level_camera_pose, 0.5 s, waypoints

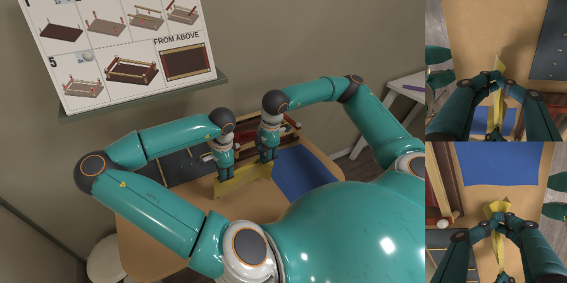R 164 574 509, 0 100 1, 41 1 -91, 0, tips 0 -4 142, 12 2 144, -12 4 145. L 16 574 430, 1 100 1, -41 -1 91, 0, tips 0 9 144, 12 0 145, -12 -1 145. Base. Camera 719, -2 69 72, 100 3 0
R541644377500600501541501409000t500500500i500500500m500500500 L504643358501600501459499591000t500500500i500500500m500500500 B500500500

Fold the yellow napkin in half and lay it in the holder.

R553634390500600501539500408000t500505497i500497498m500494498 L516634371500600500461500592000t500491496i500506497m500507496 B501500500
